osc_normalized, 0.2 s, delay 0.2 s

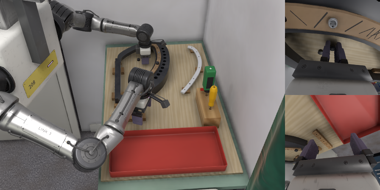R 440 88 167, 0 0 -100, 0 -100 0, 94. L 289 568 33, 0 0 -100, 37 -93 0, 16. Base. Camera 738 -718 1084, -25 68 -69, 95 33 -2

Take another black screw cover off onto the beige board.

[0.000, 0.000, 0.000, 0.000, 0.000, 0.000, -1.00, 0.000, 0.000, 0.000, 0.000, 0.000, 0.000, 0.36, 0.000, 0.000, 0.000]
